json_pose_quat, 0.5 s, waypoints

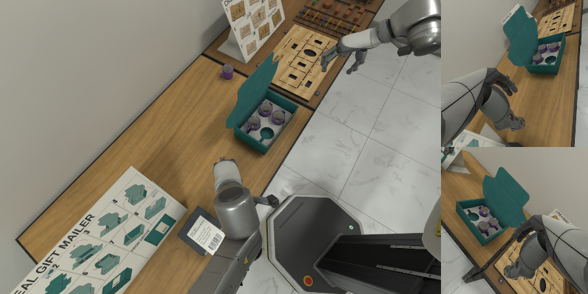R 488 -299 978, 0 0 -100, 87 49 0, 66, tips 12 10 134, 25 92 136, 6 92 136, -11 43 71. L 460 247 928, 0 -1 -100, -87 50 0, 61, tips 12 -12 134, 25 -89 135, 7 -89 135, -11 -43 71. Base. Camera 344 360 1548, 33 -25 -91, -67 -74 -4
{"right": {"position": [0.488, -0.299, 0.978], "rotation": [0.002, 0.504, 0.864, 0.000], "gripper": 0.066, "thumb": [0.012, 0.010, 0.134], "index": [0.025, 0.092, 0.136], "middle": [0.006, 0.092, 0.136], "ring": [-0.011, 0.043, 0.071]}, "left": {"position": [0.460, 0.247, 0.928], "rotation": [0.000, 0.502, -0.865, 0.003], "gripper": 0.061, "thumb": [0.012, -0.012, 0.134], "index": [0.025, -0.089, 0.135], "middle": [0.007, -0.089, 0.135], "ring": [-0.011, -0.043, 0.071]}, "base": [0.000, 0.000, 0.000]}

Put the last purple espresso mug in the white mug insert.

{"right": {"position": [0.488, -0.301, 0.977], "rotation": [0.002, 0.503, 0.864, 0.001], "thumb": [0.012, 0.009, 0.134], "middle": [0.007, 0.091, 0.136]}, "left": {"position": [0.460, 0.246, 0.928], "rotation": [-0.004, 0.498, -0.867, 0.002], "gripper": 0.060, "index": [0.025, -0.090, 0.135], "middle": [0.007, -0.090, 0.135], "ring": [-0.011, -0.044, 0.071]}, "base": [0.067, -0.117, 0.120]}
